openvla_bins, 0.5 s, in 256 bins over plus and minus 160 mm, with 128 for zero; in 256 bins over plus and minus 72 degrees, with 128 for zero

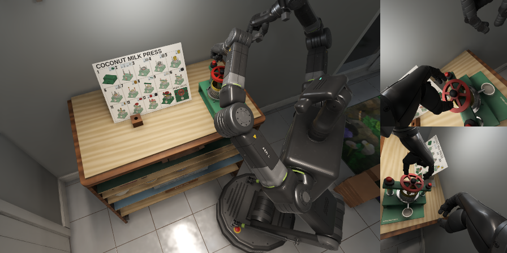R 296 -398 1049, 1 56 83, -96 -23 17, 8, tips 15 35 124, 23 58 126, 6 58 125, -10 40 66, -22 39 59. L 144 -280 1029, -2 56 83, 38 77 -51, 55, tips 15 -10 124, 25 -80 126, 6 -81 126, -10 -41 64, -22 -40 58. Base. Camera 977, 1 -55 -83

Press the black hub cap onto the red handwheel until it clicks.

128 129 127 128 128 128 21 128 128 128 128 128 128 128 128 128 128 128 128 128 128 128 108 176 80 128 123 121 159 128 127 128 128 127 128 128 128 128 128 128 129 129 129 129 128 128 128
